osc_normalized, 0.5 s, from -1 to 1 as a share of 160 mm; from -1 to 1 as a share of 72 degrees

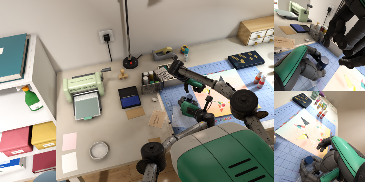R 663 -177 119, 0 -1 -100, -10 -100 1, 42, tips 15 18 124, 24 75 125, 6 75 125, -10 40 66, -21 39 60. L 663 -165 37, 75 -40 -52, -48 -88 -2, 35, tips 15 -22 125, 24 -72 126, 6 -72 126, -10 -40 64, -21 -39 59. Camera -58 219 1052, 65 -9 -76, -22 -97 -7

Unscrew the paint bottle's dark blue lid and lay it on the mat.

[0.000, 0.000, 0.000, 0.000, 0.000, 0.000, 0.12, 0.000, 0.000, 0.000, 0.000, 0.000, 0.000, 0.000, 0.000, 0.000, 0.000, 0.000, 0.000, 0.000, 0.000, 0.000, 0.004, 0.006, -0.028, 0.000, 0.000, 0.000, 0.76, 0.000, -0.037, 0.000, 0.000, 0.042, 0.001, 0.000, 0.046, 0.000, 0.000, 0.000, 0.011, 0.000, 0.000, 0.000]
